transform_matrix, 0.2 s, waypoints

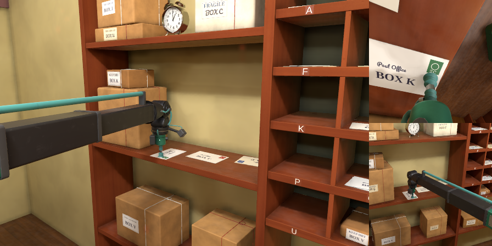R 526 887 958, 0 0 -100, -21 -98 0, 0. Camera 512 -252 1314, 9 98 -19, 100 -10 -1
matrix: 0.978 -0.207 -0.003 0.526 -0.207 -0.978 -0.001 0.887 -0.003 0.001 -1.000 0.958; gripper: 0.000

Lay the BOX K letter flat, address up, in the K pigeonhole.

matrix: 0.978 -0.206 0.004 0.526 -0.206 -0.978 0.003 0.888 0.004 -0.003 -1.000 0.971
